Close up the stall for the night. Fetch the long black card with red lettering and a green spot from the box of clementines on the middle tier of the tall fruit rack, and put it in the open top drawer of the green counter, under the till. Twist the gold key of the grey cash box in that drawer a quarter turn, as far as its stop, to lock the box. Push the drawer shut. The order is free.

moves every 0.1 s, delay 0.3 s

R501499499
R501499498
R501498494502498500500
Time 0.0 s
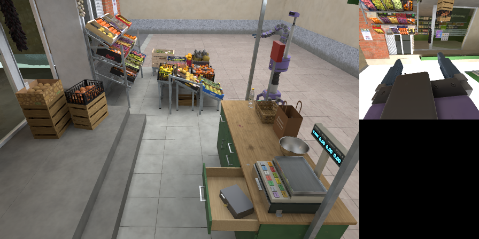C533 R836729999401507493508519402094e944686999

R500498488505496500500
R499499480508493499500
R498500472511490499500e496497497
R498500465514487499500e496497497
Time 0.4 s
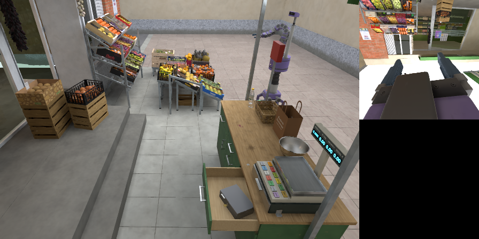C533 R836729999401508489512524404094e943686999

R500502459516484499500e494495493
R503505454519482498500e493494490
R506507451522480498500e493492489
R509510449524478499500e492492488
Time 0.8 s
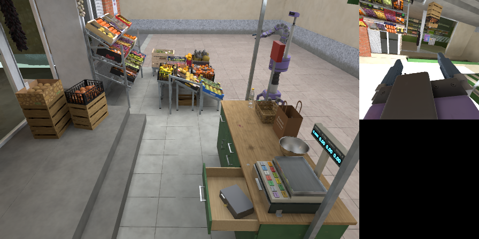C533 R835730999404513474529541413094e941684999

R513515449527476499500e491491486
R518519452528475499500e492491484
R522521457529474500500e493491482
R524522464530474500500e493491482
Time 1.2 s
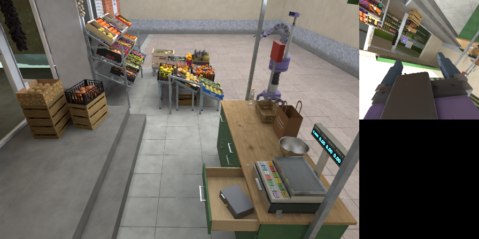C533 R839737999419532450556568453094e938681999

R525523473532474500500e494490481
R525523481533473500500e495490480
R524522489532474501500e496491480
R521519498532476502500e498492480
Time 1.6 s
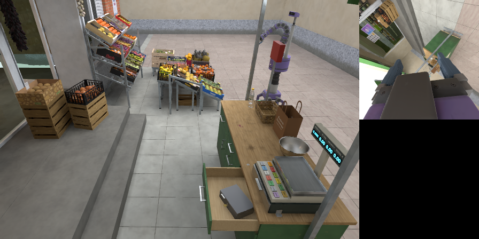C533 R847746999438554443563577504094e935677999

R518514506531477502500e500492481
R514509511531478502500e500492482
R510505515529479503500e501493482
R506500517528481503500e502494483
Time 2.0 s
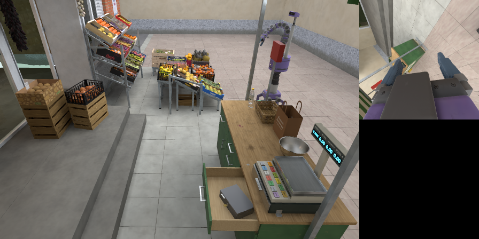C533 R856754999456578455549563561094e935673999

R503496518525484503500e503494485
R499491517523486504500e504495486
R498489516520488504500e505496487
R498488514517490503500e504496489
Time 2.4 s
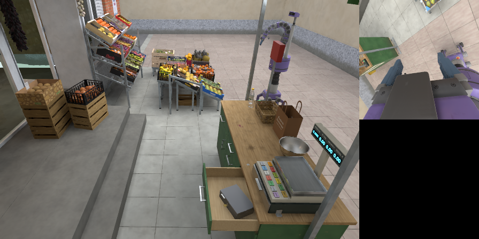C533 R859755999462590479524532592094e936670999

R498489511514492503500e503497491
R498491509511494503500e503498493
R499493506507496502500e502499496
R500495504504498501500e501499498
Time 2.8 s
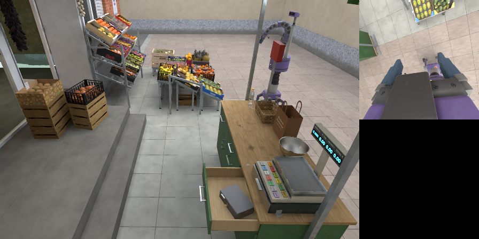C533 R857751999459591496507507599094e937668999

hold
hold
hold
hold
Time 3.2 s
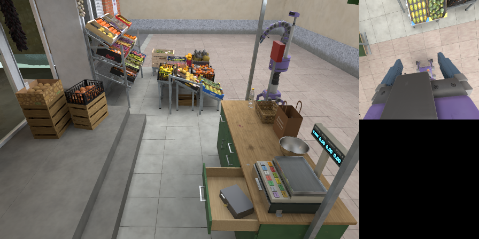C533 R856749999458591501503500600094e938668999

hold
R503497501
hold
R502498501
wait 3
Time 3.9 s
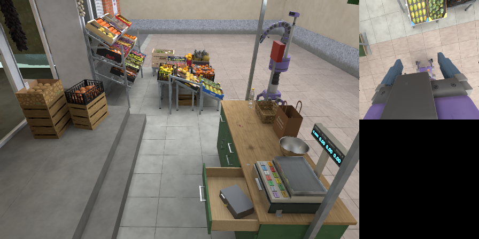C533 R857749999458591501503500600094e939668999

B502501500
B506504500
B509506501
B512509501
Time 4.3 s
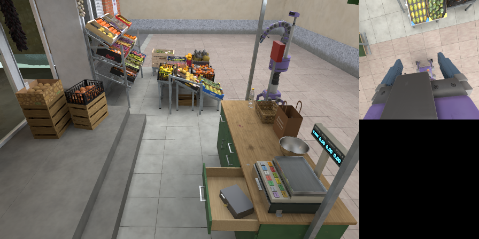C533 R857749999458591501503500600094e938668999

B516511501
B520513501
B523515501
B525517501
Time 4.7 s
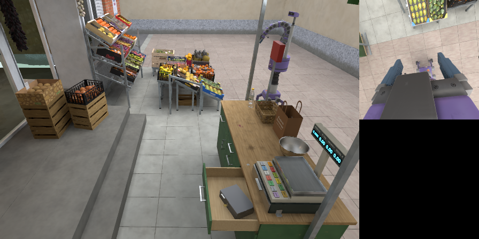C533 R853749999458591501503500600094e933668999

B529519501
B532522501
B535524502
B537525502
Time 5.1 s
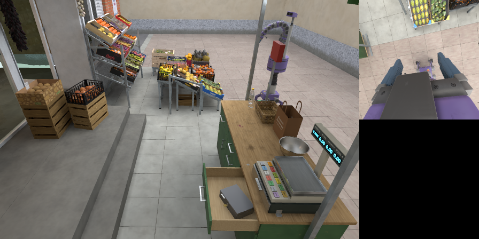C533 R842749999458591501503500600094e922668999

B541527502
B544529502
B545531502
B548532503
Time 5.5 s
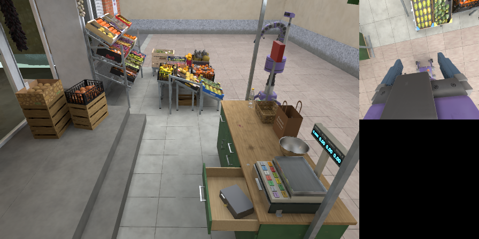C533 R826749999458591501502500600094e905668999

B550534503
B552535503
B554536502
B556537502
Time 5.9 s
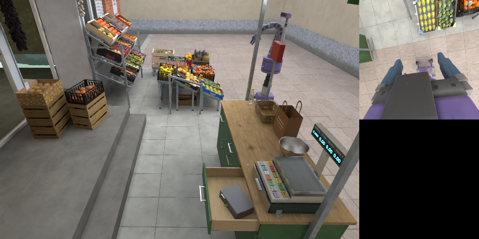C533 R806749999458591500501500600094e885668999

B557539503
B559540503
B560541503
B561541503
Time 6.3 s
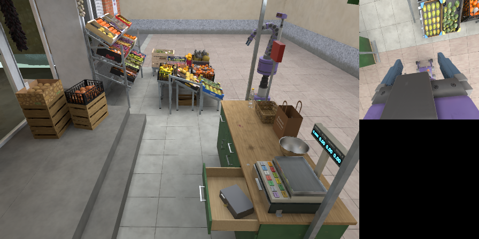C533 R782749999458591500501500600094e860668999

B562542503
B562542503
B563542503
B563542503
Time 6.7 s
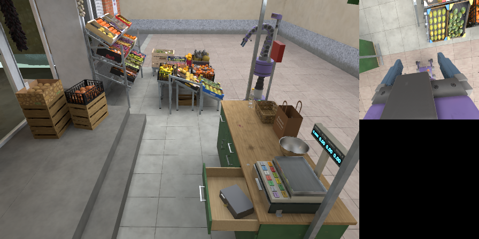C533 R755749999458591500500500600094e834668999

B563542503
B564543504
B563542504
B562542503
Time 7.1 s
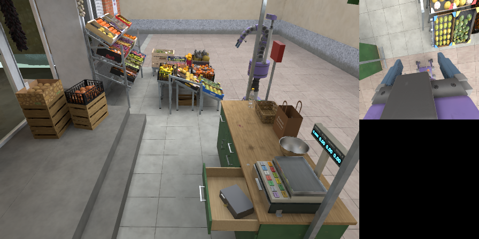C533 R725749999458591499499500600094e806668999

B561541503
B561541503
B559540503
B558539503
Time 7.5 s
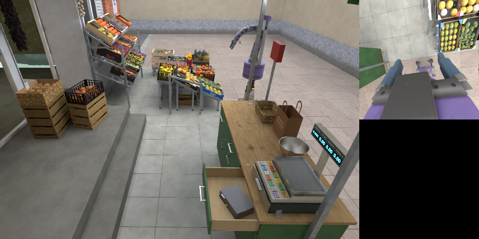C533 R701749999458591499498500600094e780668999

B557538503
B555537502
B554537502
B552535503
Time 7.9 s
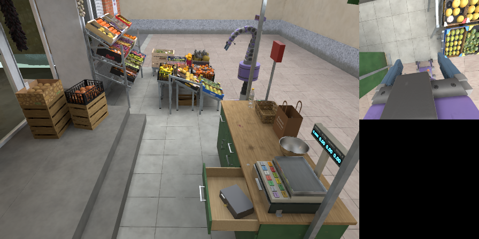C533 R676749999458591499497500600094e755668999

B550533503
B547532502
B545531502
B543529502
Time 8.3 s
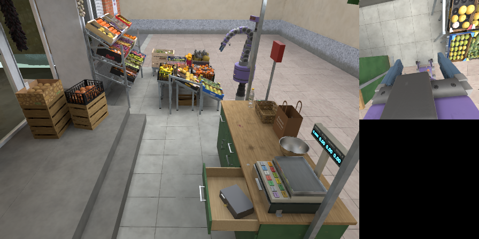C533 R653749999458591498496500600094e732668999

B540527502
B537525502
B534523502
B532521502
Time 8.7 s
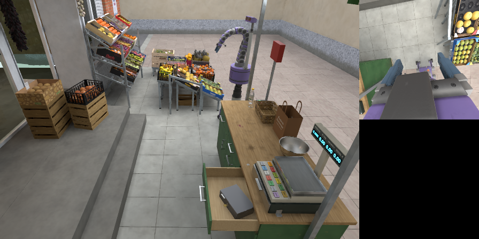C533 R634749999458591498495500600094e714668999

B529519501
B525517501
B521514501
B518512501
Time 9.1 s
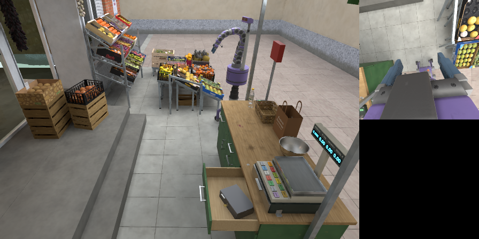C533 R620749999458591498495500600094e701668999

B515510501
B512508501
B509506500
B505504500
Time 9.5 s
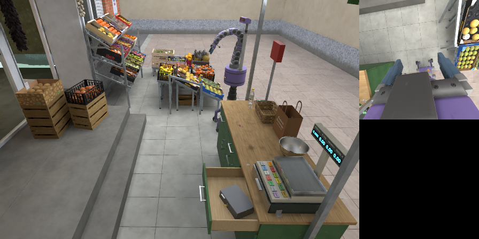C533 R612749999458591498495500600094e693668999

B502501500
B503501499
B507503497
B513506495
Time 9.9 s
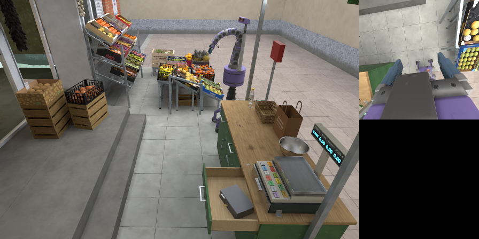C533 R608749999458591498495500600094e690668999

B518508494
B523510492
B527512490
B532514489
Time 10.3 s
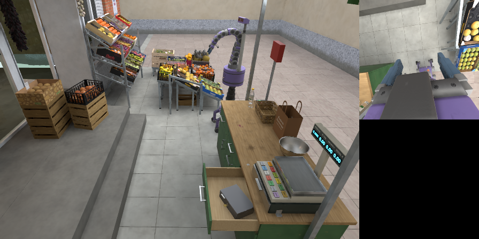C533 R605749999458591498496500600094e685668999

B536515488
B540517486
B544519484
B548520482
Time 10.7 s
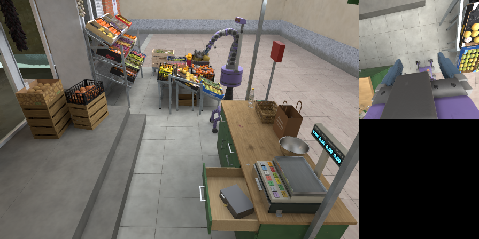C533 R593749999458591499499500600094e672668999

B551521482
B555523481
B558524480
B560525478
